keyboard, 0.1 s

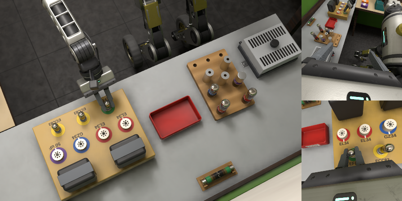R -99 1099 370, 32 77 -55, -87 0 -50, 19. L 400 843 833, -68 59 -44, -49 8 87, 110. Base. Camera 1989, 4 94 33, 100 -4 0

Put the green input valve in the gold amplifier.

R> x19
